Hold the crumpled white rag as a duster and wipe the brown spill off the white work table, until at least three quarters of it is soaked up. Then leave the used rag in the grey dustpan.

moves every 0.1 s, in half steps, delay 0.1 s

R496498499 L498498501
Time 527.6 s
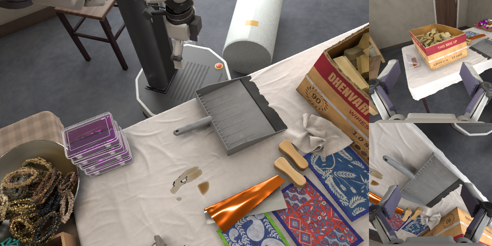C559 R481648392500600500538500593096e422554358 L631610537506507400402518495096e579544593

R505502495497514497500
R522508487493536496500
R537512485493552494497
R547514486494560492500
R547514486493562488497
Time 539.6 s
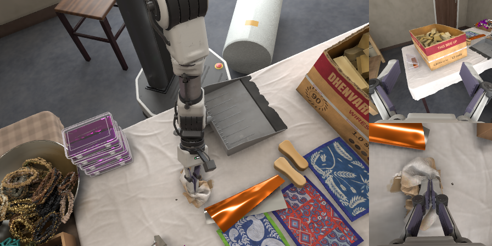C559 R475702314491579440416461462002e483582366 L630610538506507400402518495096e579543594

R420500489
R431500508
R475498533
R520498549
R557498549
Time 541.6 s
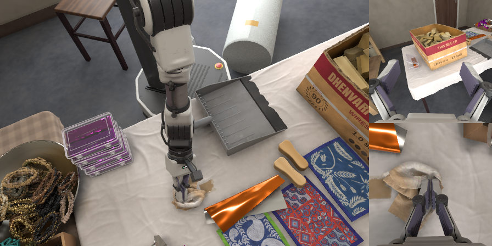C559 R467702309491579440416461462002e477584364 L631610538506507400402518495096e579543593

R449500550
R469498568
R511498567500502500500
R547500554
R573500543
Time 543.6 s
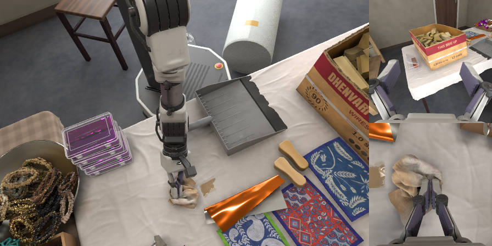C559 R464702312490579440416461462002e476583363 L630610537506507400402518495096e579543593

R519498545
R557498540
R580498534
R582500533
R580498532
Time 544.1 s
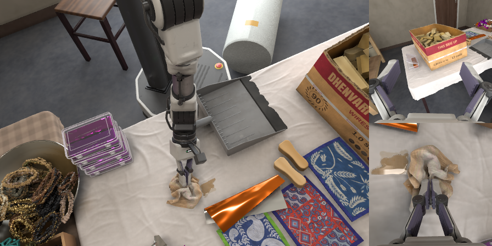C559 R474702321490579440416461462002e482582365 L631610537506507400402518495096e579543593

R578496527
R568496500
R550498470
R500500454
R452500456
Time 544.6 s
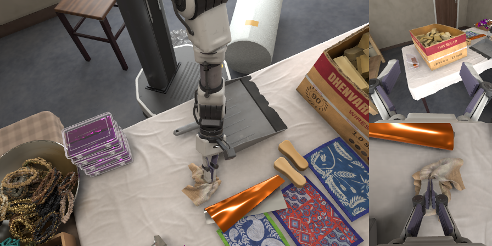C559 R490702321490579440416461462002e493582371 L631610538506507400402518495096e579543593

R422498460
R416498465
R415498469
R419498472
R426498474
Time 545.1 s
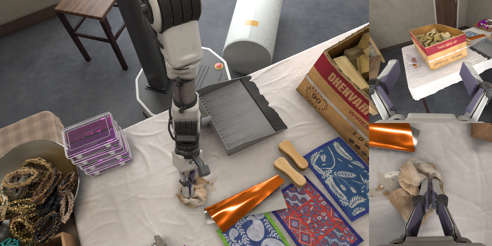C559 R472702311490579440416461462002e481583365 L630610538506507400402518495096e579543594

R437500479
R462500488
hold
hold
hold
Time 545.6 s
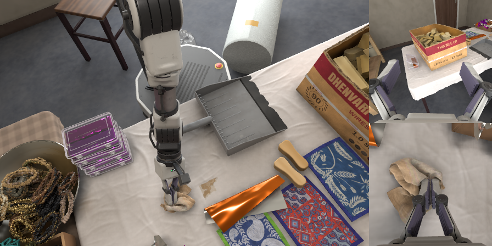C559 R461702308490579440416461462002e473584362 L630610537506507400402518495096e579543593

hold
R500498500
R512500495
R529500493
R554500508
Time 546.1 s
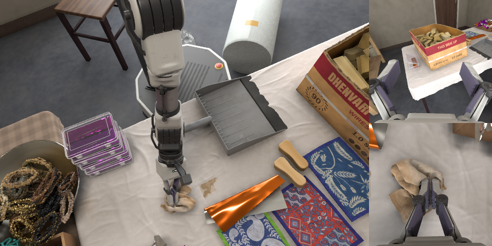C559 R463702307490579440416461462002e473584362 L630610537506507400402518495096e579543593

R576500525
R586500536
R590500537
R590500537
R582500541
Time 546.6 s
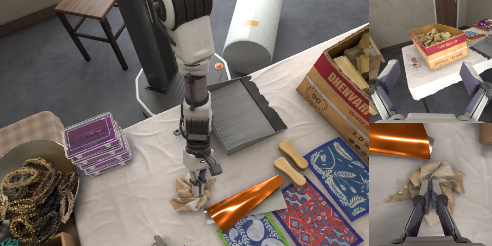C559 R483703313490579439416460463002e485584367 L631610538506507400402518495096e579543593

R545500558
R499500574
R458498572
R433498555
R416500519
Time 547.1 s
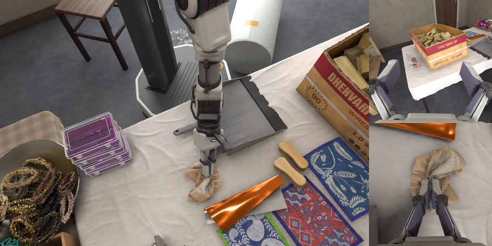C559 R487702328490579439416461462002e494582372 L631610538506507400402518495096e579543593

R409500484
R407500467
R406500464
R411498461
R423498454
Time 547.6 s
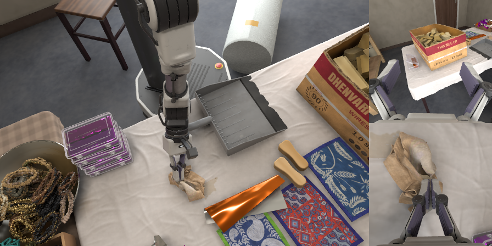C559 R464703324490579440416461462002e479582364 L630610537506507400402518495096e579543593

R463498436
R509498430
R555498457
R582500497
R593500525
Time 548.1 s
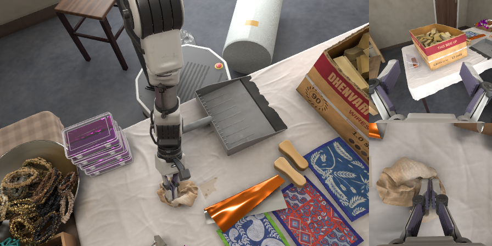C559 R464703311490579440416461462002e473583362 L630610537506507400402518495096e579544593

R594500536
R591500539
R586500542
R567500551
R538500560
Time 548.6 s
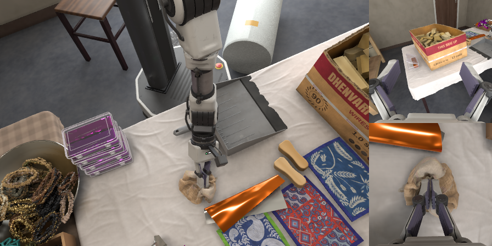C559 R487703319490579439416461462002e489583369 L631610538506507400402518495096e579543593

R487498548
R439498525
R412500495
R405500474
R407500467
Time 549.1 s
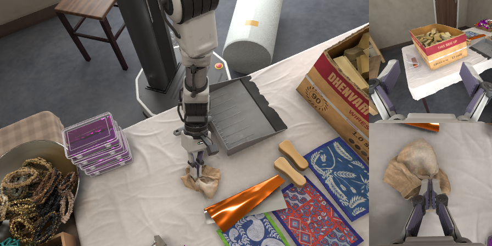C559 R477702325490579440416461462002e488581368 L631610538506507400402518495096e579543594

R410498465
R421498456
R438498446
R481498433
R523498432
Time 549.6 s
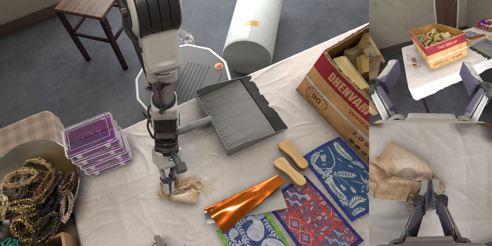C559 R458702313490579440416461462002e472582362 L630610538506507400402518495096e579543593

R564500463
R583500506
R593498531
R591500539
R591500539
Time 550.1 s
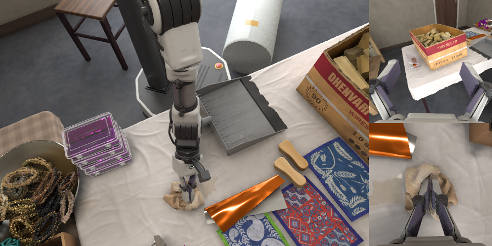C559 R476703310490579440416461462002e480584365 L631610537506507400402518495096e579543593

R587500540
R561500552
R528500566
R486498569
R450498561
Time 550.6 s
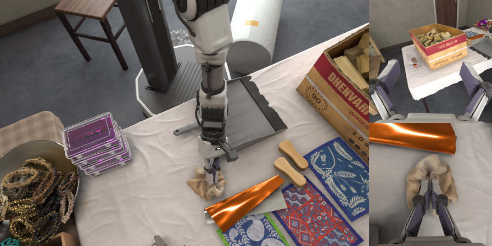C559 R491703323490579439416461462002e493583372 L631610538506507400402518495096e579543593

R421500524
R410500488
R405500468
R406500464
R406498464
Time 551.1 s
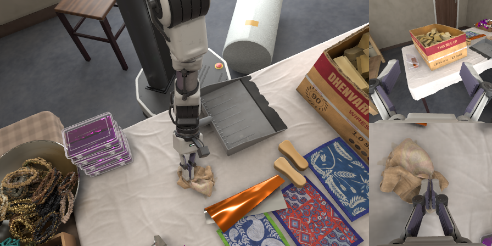C559 R471703324490579440416461462002e484581366 L630610538506507400402518495096e579543593

R415496461
R452498441
R498498431
R544500458
R578500496
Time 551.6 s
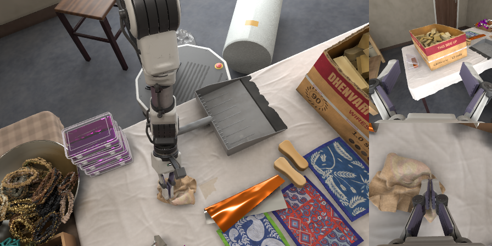C559 R460702310490579440416461462002e472583362 L630610537506507400402518495096e579543593

R591500523
R593498533
R591498539
R587500540
R572500548
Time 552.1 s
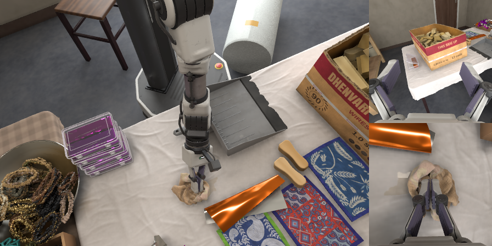C559 R483703316490579440416461462002e486583367 L631610538506507400402518495096e579543593

R544498553
R488498530
R436498499
R409500476
R403500468
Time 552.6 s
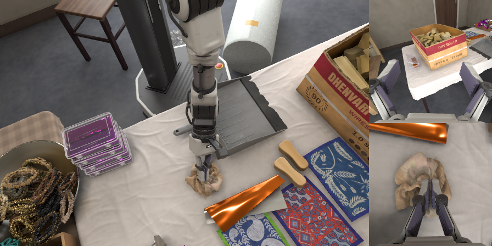C559 R483702323490579440416461462002e491582370 L631610538506507400402518495096e579543593

R404500466
R409498467
R421498470
R436500476
R462500488
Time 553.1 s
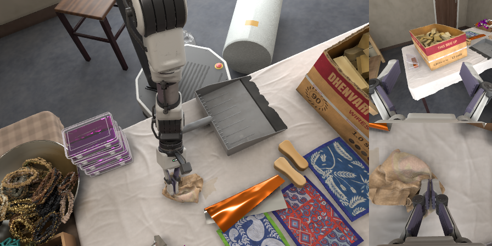C559 R461703314490579440416461462002e474583362 L631610538506507400402518495096e579543593

hold
hold
hold
R511468499500498500500
R521434497500496500500
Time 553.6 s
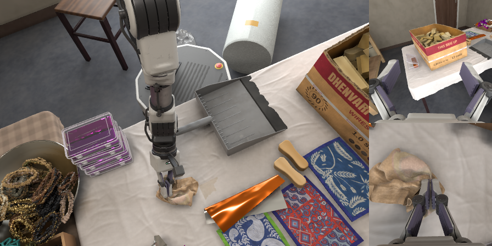C559 R458702313490579440416461462002e471583361 L631610537506507400402518495096e579543593

R532410498500494500500
R537398502501494498500
R544394508501492498500
R549398517501492498500
R557408536500490500500
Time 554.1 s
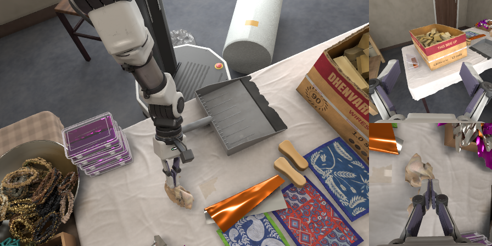C559 R467679313494580440418462457002e456561356 L630610537506507400402518496096e579543593

R562424556500486500500
R565446575501484498500
R565466590501482498500
R563482598502482499500
R560494601502482499500
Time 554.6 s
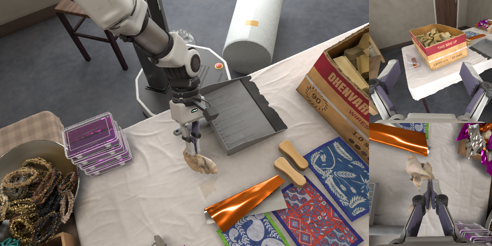C559 R483664331502580440424463447002e449549356 L630610537506507400402518495096e579544593

R559498603502484499500
R559500605502484499500
R557502602502484499500
R557508602502482499500
R554526598505482497500
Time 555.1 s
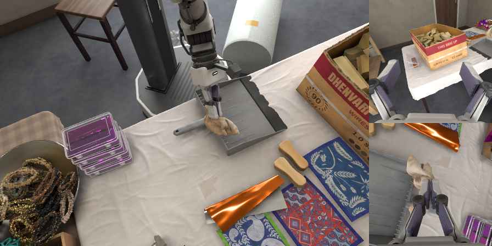C559 R499664356511581442432464436002e482545364 L631610537506507400402518495096e579543593

R552546591505482497500
R544570574502484499500
R534588559502488499500
R523596539502490499500
R512592524502492499500
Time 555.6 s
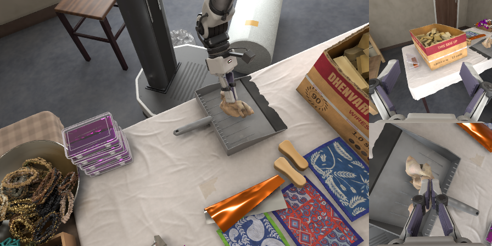C559 R511681375519581445440466428002e515559386 L631610538506507400402518495096e579543593

R505576512502494499500
R502556507502496499500
R501530504
hold
hold
